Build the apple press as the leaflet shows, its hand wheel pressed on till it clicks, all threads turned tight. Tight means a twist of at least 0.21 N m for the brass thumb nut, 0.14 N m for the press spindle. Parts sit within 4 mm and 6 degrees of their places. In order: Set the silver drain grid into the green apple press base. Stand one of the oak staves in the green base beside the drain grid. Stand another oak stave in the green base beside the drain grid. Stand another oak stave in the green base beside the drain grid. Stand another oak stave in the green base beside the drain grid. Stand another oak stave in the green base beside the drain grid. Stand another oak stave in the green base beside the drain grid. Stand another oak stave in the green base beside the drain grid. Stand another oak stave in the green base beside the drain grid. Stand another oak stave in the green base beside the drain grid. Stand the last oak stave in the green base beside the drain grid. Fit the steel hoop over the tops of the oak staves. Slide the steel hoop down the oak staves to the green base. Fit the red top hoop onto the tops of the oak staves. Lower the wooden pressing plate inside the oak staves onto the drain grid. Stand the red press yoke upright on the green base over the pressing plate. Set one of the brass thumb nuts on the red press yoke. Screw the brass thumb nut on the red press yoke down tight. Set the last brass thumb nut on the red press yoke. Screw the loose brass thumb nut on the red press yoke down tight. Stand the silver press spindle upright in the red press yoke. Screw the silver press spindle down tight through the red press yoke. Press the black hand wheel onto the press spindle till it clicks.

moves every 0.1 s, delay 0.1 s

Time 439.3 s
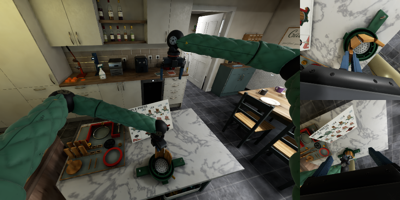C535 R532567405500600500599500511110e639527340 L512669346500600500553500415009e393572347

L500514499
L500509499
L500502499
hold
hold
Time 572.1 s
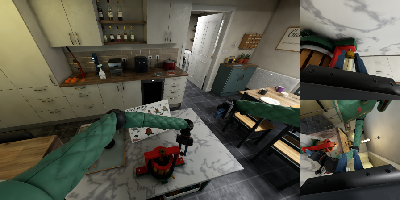C534 R601612369414500450500400500020e684563284 L557689348483582445595500470029e449603348

L493504482
L494507485
L496510491e507506497
L498511496500499500500
L500506499
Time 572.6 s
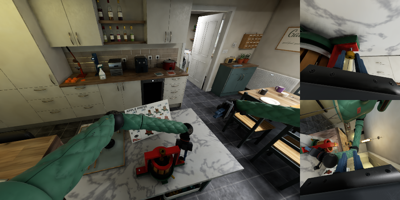C534 R601612369414500450500400500020e685564284 L555693342483582445595500470029e446605348

hold
hold
L499499499500500500510
hold
hold
hold
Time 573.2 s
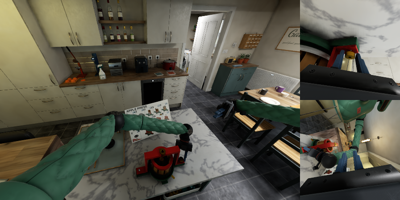C534 R601612369414500450500400500020e684564284 L555695342483582445596500471039e447605348

L499497499501500501500
L499490496502500506500
L499483494504500511500
L504486495503500509500
L508494498
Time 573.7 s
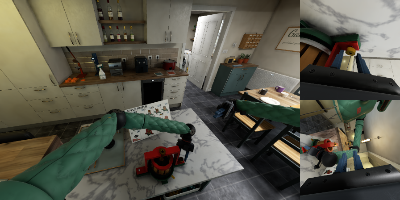C534 R601612369414500450500400500020e685564284 L555691340475582448595511471039e450602348

L508501501500500501500
L507503503
L509502503
L512501500
L512502493
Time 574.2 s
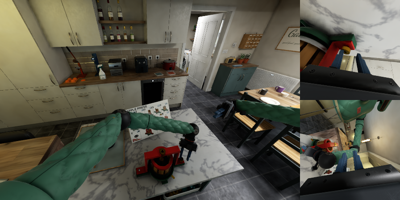C534 R601612370414500450500400500020e684564284 L559691342473581448595513471039e456602348

L509501486
L500501483e504503498
L492501483
L485501490
L482501497
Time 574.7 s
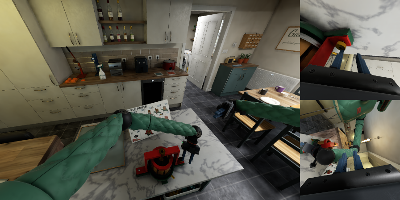C534 R601612370414500450500400500020e684564284 L560691336473581448595513471039e457602348

L483501506
L489502513
L498502515
L507502514
L513502507
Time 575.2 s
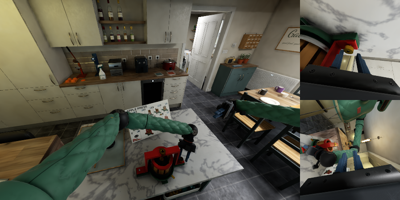C534 R601612370414500450500400500020e685564285 L557691341473581448595513471039e454602349

L515501500
L513501491e518503496
L508501484
L499501482
L491501483
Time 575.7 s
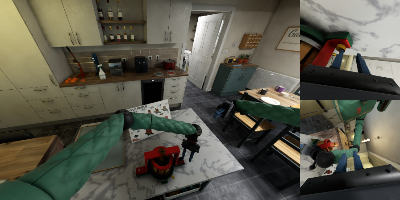C534 R601612370414500450500400500020e684564284 L562691339473581448595513471039e459602347

L484501490
L482501498
L484501507
L490501513
L499501515
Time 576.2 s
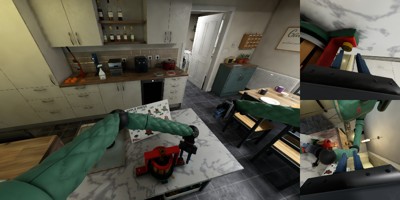C534 R601612370414500450500400500020e684564285 L556691338473581448595512471039e453602349

L507501514e519500497
L513501507
L515501500
L512501491
L508501485
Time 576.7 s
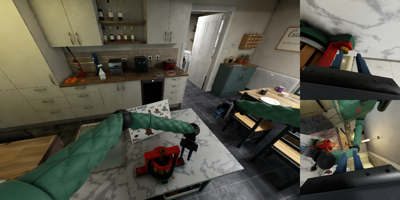C534 R601612370414500450500400500020e684564284 L561692342473581448595513471039e458602348

L499501482
L491501483
L485501490
L482501497
L484501506
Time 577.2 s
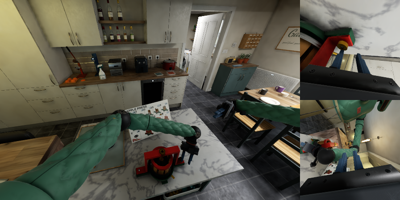C534 R601612370414500450500400500020e684564284 L559692336473581448595513471038e456603348

L489501513e501500500
L498501515e512499499
L507501514
L513501507
L515501500
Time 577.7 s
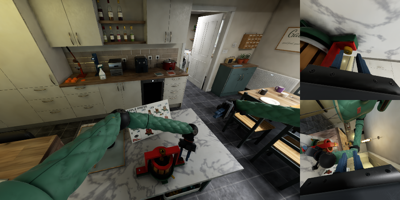C534 R601612370414500450500400500020e685564285 L558692342473581447595513471039e455602348

L513501491
L508501485
L499501482
L491501483
L485501490
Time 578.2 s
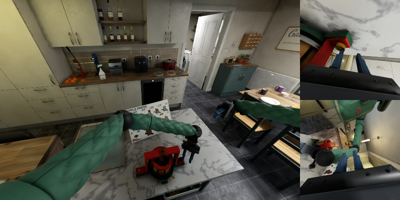C534 R601612370414500450500400500020e684564284 L562692337473581448595513471039e459603347

L482501497
L484501506e495500501
L489501512
L499501515
L507501514
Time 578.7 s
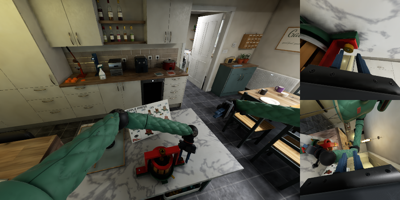C534 R601612370414500450500400500020e684564285 L556692340473581448595512471039e453602349

L513501507
L515501500
L513501491
L509501486
L504501487
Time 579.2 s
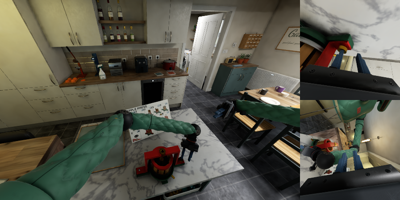C534 R601612370414500450500400500020e684564284 L562692341473581448595513471039e459603347

hold
hold
hold
L495500492
L490500488e497501500
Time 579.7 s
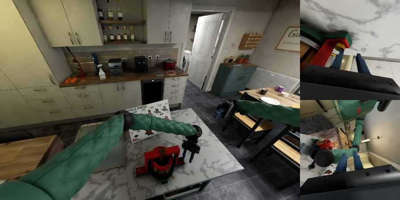C534 R601612370414500450500400500020e684564284 L563692339473581448595513471039e460603347

L484501490
L481501498
L484501506
L489501513
L499501515
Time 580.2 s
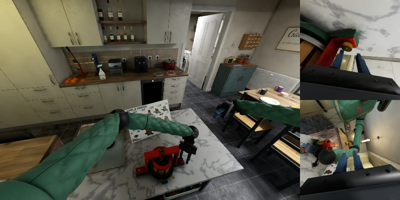C534 R601612370414500450500400500020e684564285 L556692338474581448595512471039e453602349

L507501514
L513501507
L516501499
L513501491
L508501484
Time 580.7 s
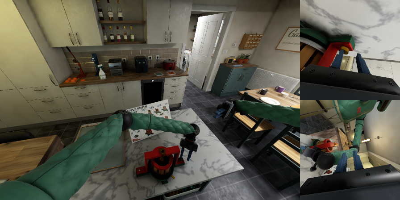C534 R601612370414500450500400500020e684564284 L561692342473581448595513471039e458603347

L499501482e504504498
L492501483
L485501490
L482501497
L484501506
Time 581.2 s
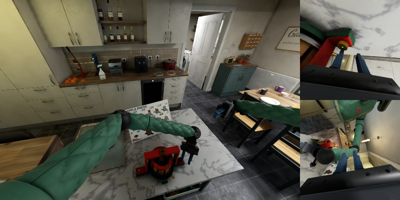C534 R601612370414500450500400500020e684564284 L559692336473581448595513471038e456603348

L489501512
L498501515
L506501515
L513501509
L516501502e524502495
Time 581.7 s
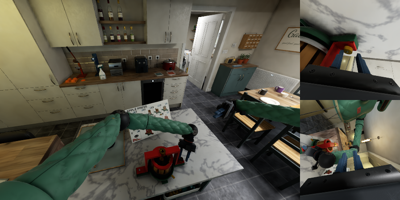C534 R601612370414500450500400500020e685564285 L558692342473581447595513471039e455603349

L514501493e520502496
L510501485
L502501480
L493501480
L485501486
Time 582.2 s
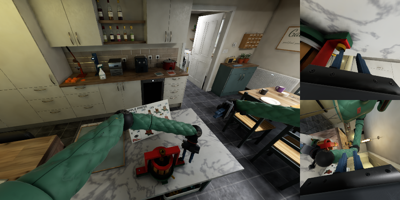C535 R601612369414500450501400500020e684564284 L562692338473581449595513471039e459602347

L481501494
L483501504
L489501512
L499501515
L507501515
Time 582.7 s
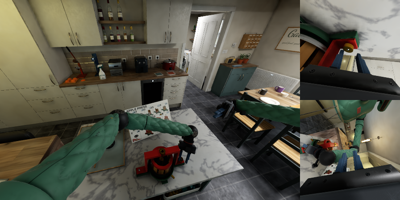C534 R601612370414500450500400500020e684564285 L556692339474581448595512471038e453603349

L514501509e524501496
L516501504
L510498500501498498500
L502495498501495496500
L492494498500491494500
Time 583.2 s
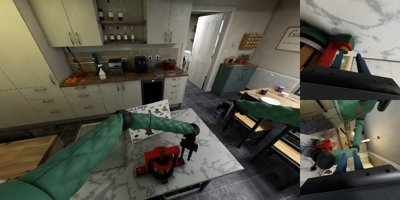C534 R601612370414500450500400500020e684564285 L561692342475581447596513473039e458602348

L486494498499487492500
L484497498499485492500
L487499498499486493500
L492508498499491496500e488511496
L497514499
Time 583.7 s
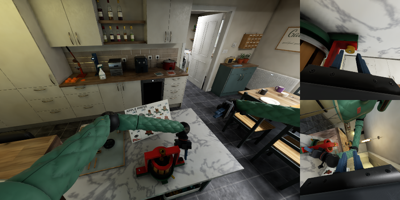C534 R601612369414500450500400500020e685563284 L555691342496582443600501495039e440606348

L500512499
hold
hold
hold
hold
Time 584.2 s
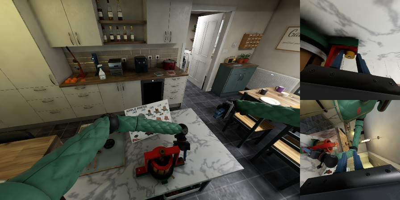C534 R601612369414500450501400500020e684564284 L555696341498582442600500496039e438608347

hold
hold
hold
hold
hold
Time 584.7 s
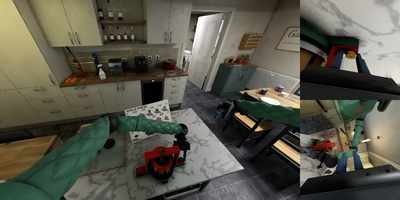C534 R601612369414500450500400500020e684564284 L555695342498582442600500496039e439608347

L498498498
hold
L499498499500500500461
hold
L499499499
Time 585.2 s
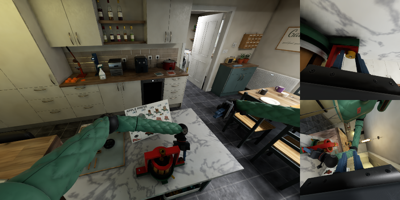C534 R601612369414500450500400500020e684564284 L555695341498582442600500496028e438608347

hold
L498499499501504500500
L498499499501512499500
L498499499500518500500
L498499499500522500500
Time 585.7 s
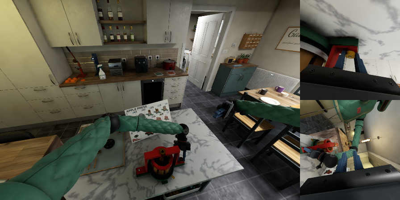C534 R601612369414500450500400500020e684564284 L555695342493582443599500487028e440608347

L498499499500522500500
L498499499500522500500e533492500
L498499499501523500500
L498499500501523500500
L498499499500518500500
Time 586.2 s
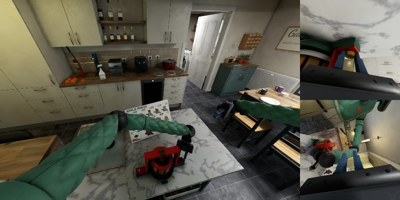C534 R601612370414500450500400500020e684564284 L554695342473582449589500453029e451604348

L498499499500510500500
hold
hold
L498499499500501500513
hold
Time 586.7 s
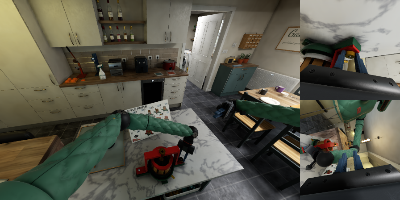C534 R601612370414500450500400500020e684564284 L554695342467582453583500444029e455603348

hold
hold
L500495499
L500483498
L499467498
L499452499e498478507
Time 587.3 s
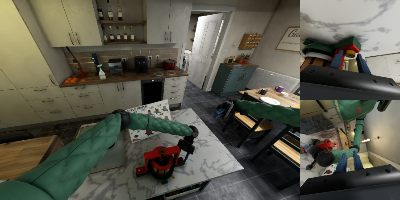C534 R601612369414500450500400500020e684564284 L554693342467582453582500443042e455602348

L499443499e499471509
L499439499e500468509
L498439499500501499500
L494440500500502499500
L487441501499503498500
